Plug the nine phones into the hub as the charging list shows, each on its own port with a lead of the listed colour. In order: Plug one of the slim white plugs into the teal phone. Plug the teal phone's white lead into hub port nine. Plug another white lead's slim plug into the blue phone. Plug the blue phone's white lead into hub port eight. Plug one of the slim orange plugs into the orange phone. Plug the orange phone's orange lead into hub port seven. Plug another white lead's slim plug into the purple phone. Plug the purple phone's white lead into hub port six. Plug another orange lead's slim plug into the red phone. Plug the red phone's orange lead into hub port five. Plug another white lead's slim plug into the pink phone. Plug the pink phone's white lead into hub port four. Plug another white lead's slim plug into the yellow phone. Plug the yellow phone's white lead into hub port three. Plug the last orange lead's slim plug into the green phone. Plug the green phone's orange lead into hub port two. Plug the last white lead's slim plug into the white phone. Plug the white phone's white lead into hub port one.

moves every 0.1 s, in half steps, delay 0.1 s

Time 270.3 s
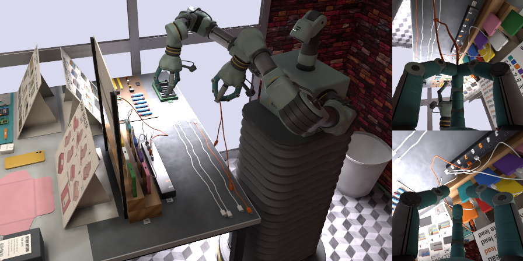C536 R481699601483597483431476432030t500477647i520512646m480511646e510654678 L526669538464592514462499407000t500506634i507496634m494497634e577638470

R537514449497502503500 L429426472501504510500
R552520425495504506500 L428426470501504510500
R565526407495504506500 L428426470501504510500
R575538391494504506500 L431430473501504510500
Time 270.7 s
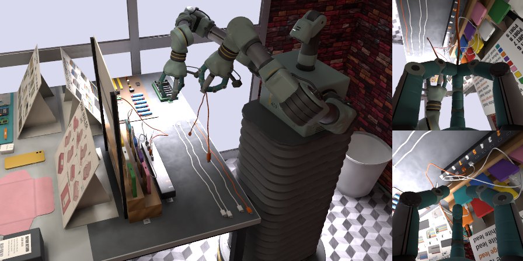C536 R488703590480596482431473433030t500477647i520512646m480511646e506651671 L513656533459590515460497409000t500506634i507496634m494497634e577632474

R578550386492504507500 L440438475500504508500
R572564394492504507500 L454452481
R562574410492504507500 L469464487500502506500
R549586428494504506500 L483478493
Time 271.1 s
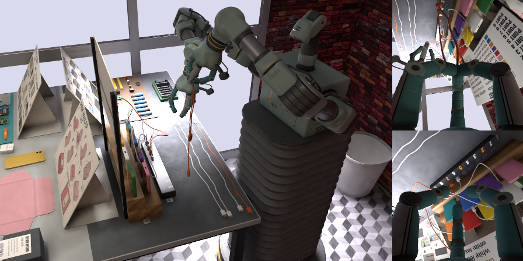C536 R498712573476595479430468436030t500477647i520512646m480511646e499648654 L504648530457589516458496409000t500506634i507496634m494497634e576629479

R537594445494504506500
R527592458493502504500
R520584469493502504500
R512564479
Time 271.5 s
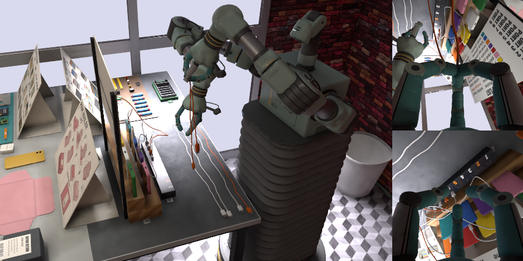C536 R502725566473594477430465438030t500477647i520512646m480511646e495653644 L502647529456588516458496409000t500506634i507496634m494497634e576628480

R509544489
R506524494
hold
R504502499
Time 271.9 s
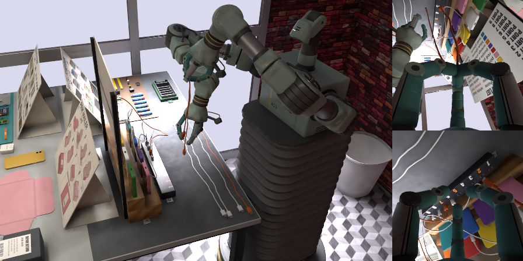C536 R503733564472593476430463439030t500477647i520512646m480511646e492659639 L502647529456588516458496409000t500506634i507496634m494497634e576628479

hold
hold
hold
hold
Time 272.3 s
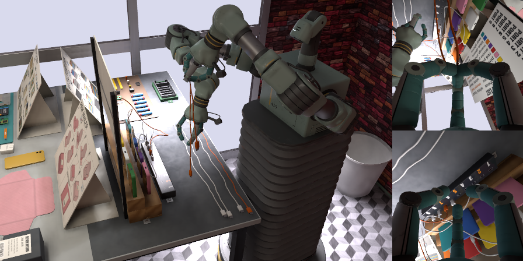C536 R503733564472593476430463439030t500477647i520512646m480511646e492659639 L502647529456588516458496409000t500506634i507496634m494497634e576628479

hold
hold
hold
hold
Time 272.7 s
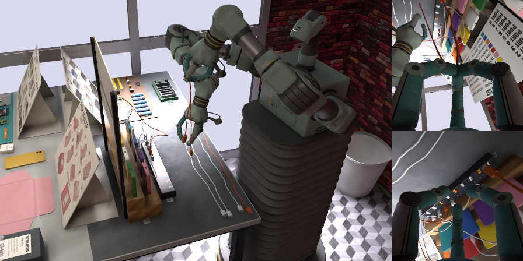C536 R503733564472593476430463439030t500477647i520512646m480511646e492659640 L502647529456588516458496409000t500506634i507496634m494497634e576628479

hold
hold
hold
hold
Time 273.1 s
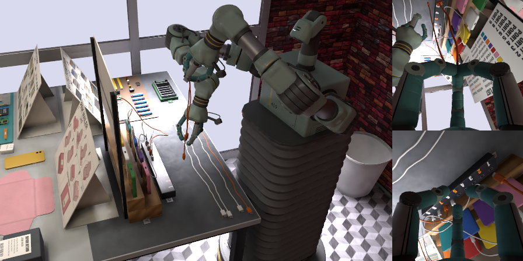C536 R503733564472593476430463439030t500477647i520512646m480511646e492659640 L502647529456588516458496409000t500506634i507496634m494497634e576628479

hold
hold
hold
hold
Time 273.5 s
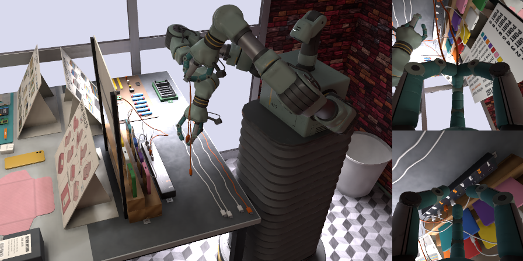C536 R503733564472593476430463439030t500477647i520512646m480511646e492659640 L502647529456588516458496409000t500506634i507496634m494497634e576628479

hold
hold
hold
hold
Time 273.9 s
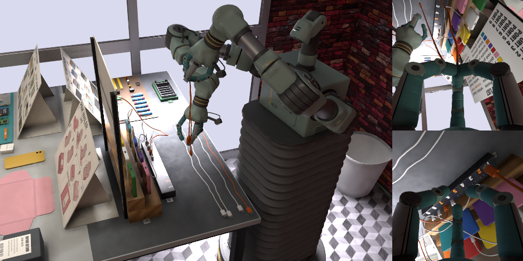C536 R503733564472593476430463439030t500477647i520512646m480511646e492659640 L502647529456588516458496409000t500506634i507496634m494497634e576628479

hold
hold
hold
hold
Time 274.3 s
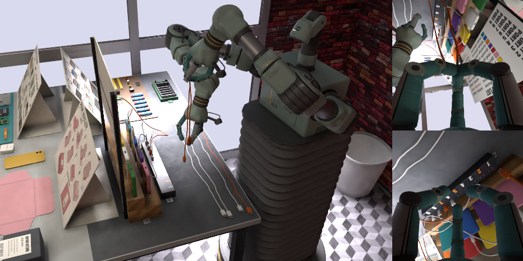C536 R503733564472593476430463439030t500477647i520512646m480511646e492659640 L502647529456588516458496409000t500506634i507496634m494497634e576628479

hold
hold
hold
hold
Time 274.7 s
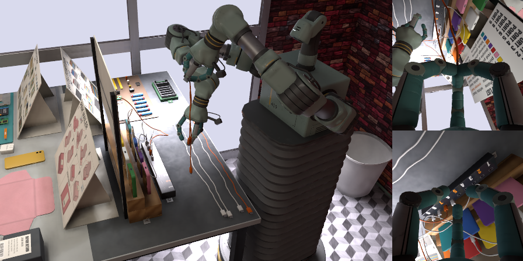C536 R503733564472593476430463439030t500477647i520512646m480511646e492659640 L502647529456588516458496409000t500506634i507496634m494497634e576628479

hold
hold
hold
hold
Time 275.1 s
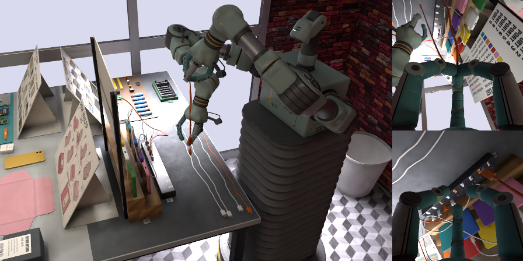C536 R503733564472593476430463439030t500477647i520512646m480511646e492659640 L502647529456588516458496409000t500506634i507496634m494497634e576628479

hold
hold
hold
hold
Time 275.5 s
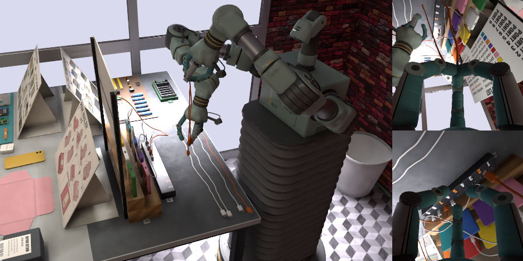C536 R503733564472593476430463439030t500477647i520512646m480511646e492659640 L502647529456588516458496409000t500506634i507496634m494497634e576628479

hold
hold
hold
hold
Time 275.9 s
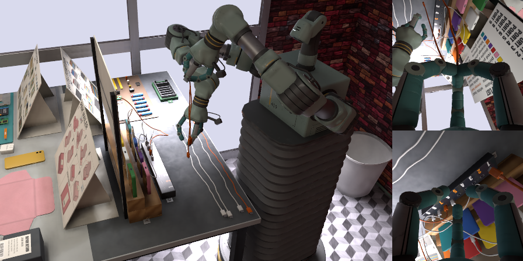C536 R503733564472593476430463439030t500477647i520512646m480511646e492659640 L502647529456588516458496409000t500506634i507496634m494497634e576628479

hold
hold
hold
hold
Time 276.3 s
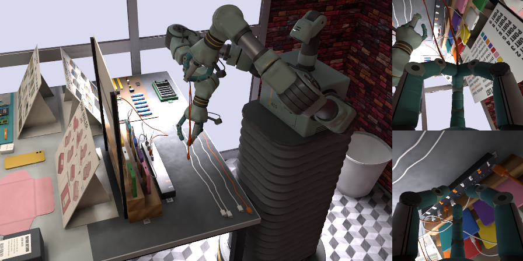C536 R503733564472593476430463439030t500477647i520512646m480511646e492659640 L502647529456588516458496409000t500506634i507496634m494497634e576628479

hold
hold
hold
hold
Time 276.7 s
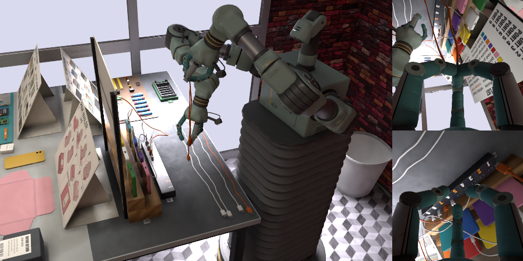C536 R503733564472593476430463439030t500477647i520512646m480511646e492659640 L502647529456588516458496409000t500506634i507496634m494497634e576628479

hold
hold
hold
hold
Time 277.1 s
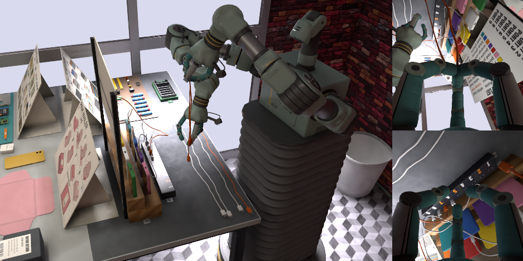C536 R503733564472593476430463439030t500477647i520512646m480511646e492659640 L502647529456588516458496409000t500506634i507496634m494497634e576628479

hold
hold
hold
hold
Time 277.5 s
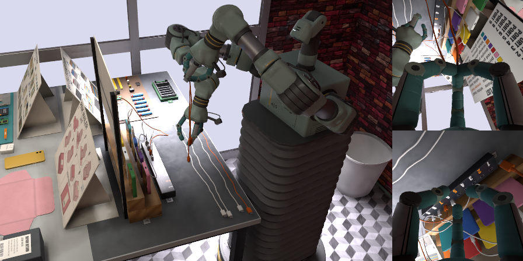C536 R503733564472593476430463439030t500477647i520512646m480511646e492659640 L502647529456588516458496409000t500506634i507496634m494497634e576628479

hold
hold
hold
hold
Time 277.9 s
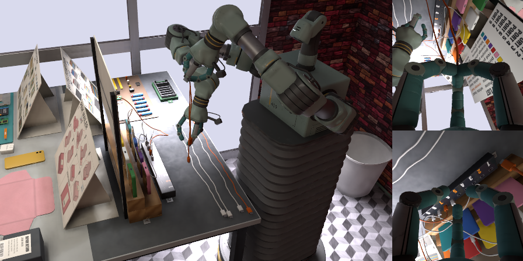C536 R503733564472593476430463439030t500477647i520512646m480511646e492659640 L502647529456588516458496409000t500506634i507496634m494497634e576628479

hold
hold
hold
R506496494
R512496484
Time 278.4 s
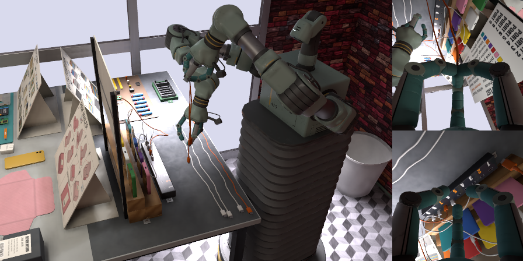C536 R503733564472593476430463439030t500477647i520512646m480511646e492659639 L502647529456588516458496409000t500506634i507496634m494497634e576628479

R523494466502500499500
R532494448503498497500
R542492426505498496500
R544492413505496496500
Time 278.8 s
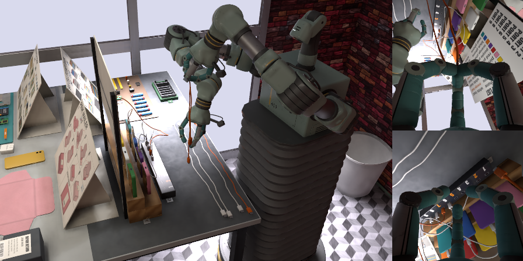C536 R507733558473593476430464439030t500477647i520512646m480511646e492658633 L502647529456588516458496409000t500506634i507496634m494497634e576628479

R530494413497496503500
R507498422489498512500
R486500440483500518500
R473502454481500520500
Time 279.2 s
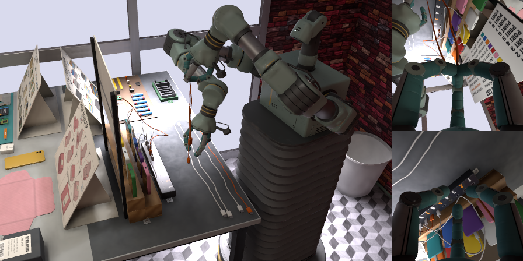C536 R510732544470592474432460439030t500477647i520512646m480511646e492656616 L503647529456588516458496409000t500506634i507496634m494497634e576628479

R471502467484500517500
R476500478489500512500
R488500487
hold
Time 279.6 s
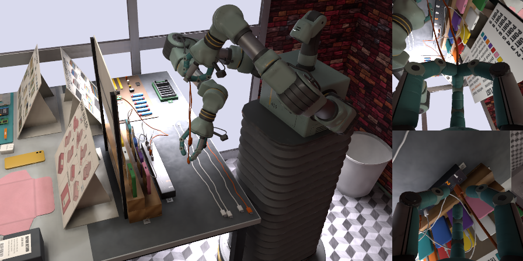C536 R505733539463587468435451442030t500477647i520512646m480511646e492658614 L502647529456588516458496409000t500506634i507496634m494497634e576628479

R501498497499500503500
hold
hold
hold
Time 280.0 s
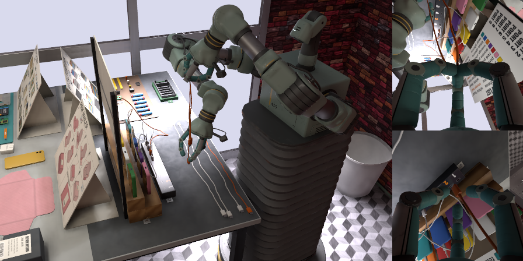C536 R505733539462587467436450442030t500477647i520512646m480511646e492659614 L503647529456588516458496409000t500506634i507496634m494497634e576628479

R502498499
R499498496
R498498494
R498498494
R501498496
R501498497
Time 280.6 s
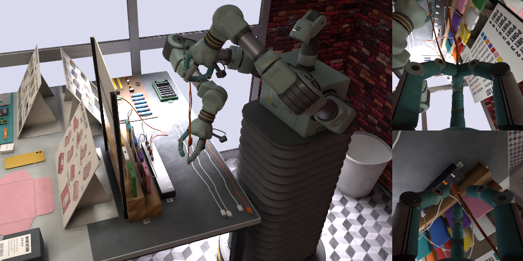C536 R504733538462587467436450442030t500477647i520512646m480511646e492659614 L502647529456588516458496409000t500506634i507496634m494497634e576628479

hold
Rt500504500i497498500m503498500
Rt500505500i496498500m504498500
Rt500505500i496498500
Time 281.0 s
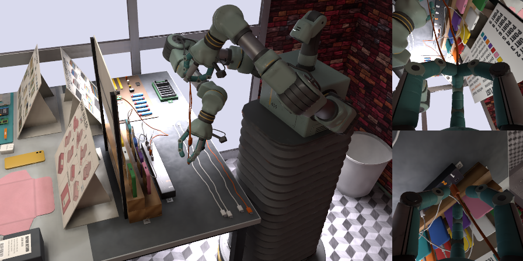C536 R504733538462587467436450442027t500479647i519511646m481511646e492659613 L503647529456588516458496409000t500506634i507496634m494497634e576628479

Rt500505500i496497500m504498500
Rt500505500i496497500m504498500
Rt500505500i496497500m504498500
Rt500505500i496498500m504498500
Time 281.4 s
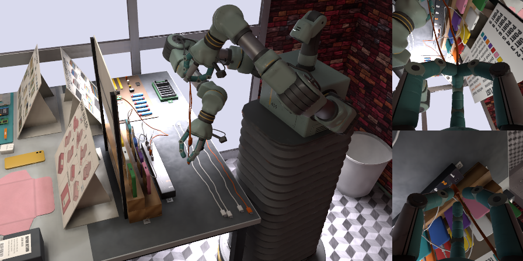C536 R504733538462587467436450442015t500486647i514508647m486508646e492659613 L502647529456588516458496409000t500506634i507496634m494497634e576628479

Rt500505500i496498500m504497500
Rt500505500i496498500m504497500
Rt500505500i495497500m504497500
Rt500505500i495497500m504498500
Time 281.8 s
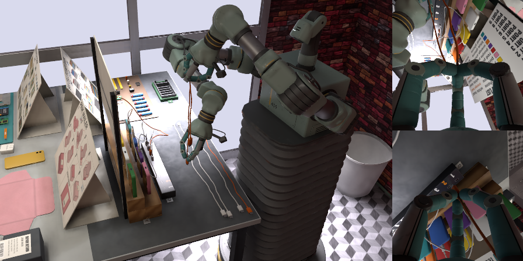C536 R504733538462587467436450442004t500492647i510506647m490505647e492659613 L502647529456588516458496409000t500506634i507496634m494497634e576628479

Rt500502499i497498499m503499499
Rt500506497i492496496m508496496
Rt500506497i492495495m509496496
Rm508496496
